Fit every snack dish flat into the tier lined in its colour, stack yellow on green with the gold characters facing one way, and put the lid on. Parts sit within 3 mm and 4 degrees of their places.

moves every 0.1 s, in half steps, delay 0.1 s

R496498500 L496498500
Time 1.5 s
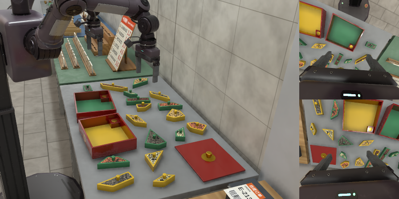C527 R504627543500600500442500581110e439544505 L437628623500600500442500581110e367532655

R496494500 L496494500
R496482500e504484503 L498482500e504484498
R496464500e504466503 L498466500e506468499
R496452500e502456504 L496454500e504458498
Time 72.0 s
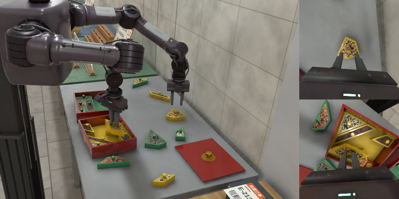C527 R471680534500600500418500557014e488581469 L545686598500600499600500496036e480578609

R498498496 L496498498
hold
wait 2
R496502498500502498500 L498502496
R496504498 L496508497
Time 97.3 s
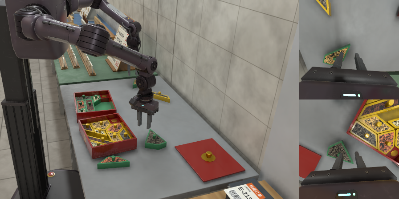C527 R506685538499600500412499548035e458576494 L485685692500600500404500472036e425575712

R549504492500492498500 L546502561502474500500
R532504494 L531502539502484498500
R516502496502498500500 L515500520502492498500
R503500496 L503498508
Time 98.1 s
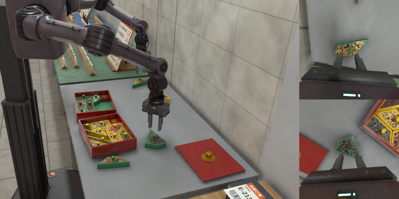C527 R516686537500600501410500544035e462578501 L495686705500600500410500456036e431577709

hold
hold
L496496497
hold
hold
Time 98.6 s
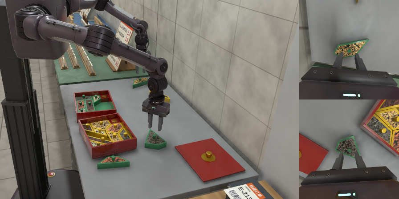C527 R516686537500600501410500544035e462578501 L495686705500600500410500456036e431577709

hold
R498510500
R498522502498498498500
R496532500
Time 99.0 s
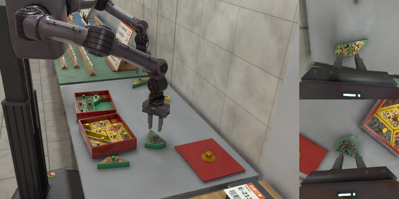C527 R516688537500600500410500543035e462578502 L495686705500600500410500456036e431577709

R498536500500500500500
R498536498
R498530498
R496522497
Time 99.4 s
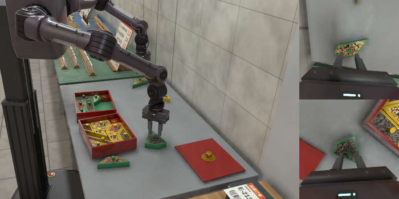C527 R516696538500600500410500543035e463583505 L495686705500600500410500456036e431577709

R496512498500500498465
R498506498
R498500498500500500500
hold
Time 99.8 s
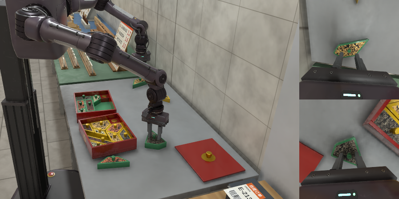C527 R516699537500600499410501543029e463585506 L495686705500600500410500456036e431577709

hold
hold
R498496498
R498484498
R498468498
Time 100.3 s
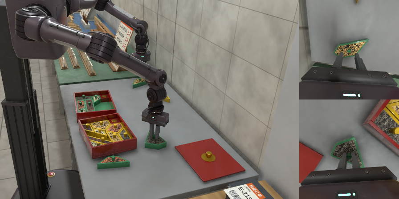C527 R516699537500600499410500543014e463585506 L495686705500600500410500456036e431577709

R498446498e503468494
R496430498e501454490
R487426508500502500500
R474438519500504500500
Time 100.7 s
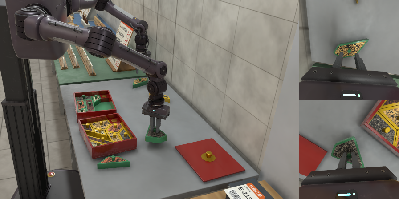C527 R516688538500600500410501543014e462578503 L495686705500600500410500456036e431576709

R456462539500506500500
R436482558500510502500
R424494572500510500500
R420496576500510500500
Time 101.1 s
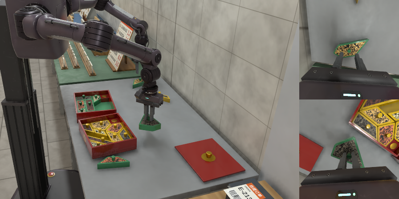C527 R507679546500600499412500548014e461574499 L495686705500600500410500456036e431576709

R419496578500512500500e511506527
R416498576500512502500
R418500576502512502500
R418500576502512500500
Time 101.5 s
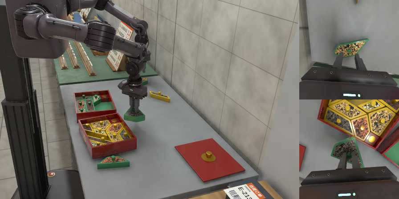C527 R489678564500600499417501555014e463575504 L495686705500600500410500456036e431576708

R418500576500512500500
R419500578500512500500e516520565
R418502576500512500500e514518569
R422502574502512500500e509524571
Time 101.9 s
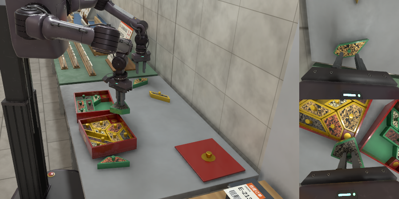C527 R472679581500600499422501563014e466580515 L495686704500600500410500456036e431576708

R429502567502510500500e506514568
R440504554500508502500e504496570
R460504535500506502500e502494550
R480502519e499500528
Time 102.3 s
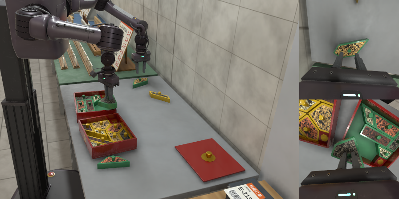C527 R456680597500600499427501569014e468583530 L495686705500600500410500456036e431576709

R491502505
hold
L498496496
hold
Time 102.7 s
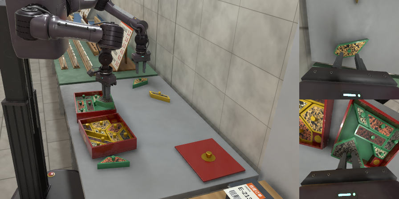C527 R454681599500600500428500570014e468583533 L495686705500600500410500456036e431577709

R498498498500500498500
R496500498 L498504500
R496504500502500498500 L496508500
R496508500 L496510498
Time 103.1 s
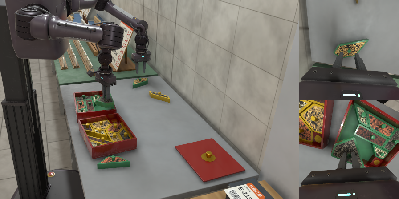C527 R454681599500600499428501570014e468583534 L495686705500600500410500456036e431577708

R498510498 L496510498
R498512498 L498514498
R498516498 L498518498
R500520498 L496520498
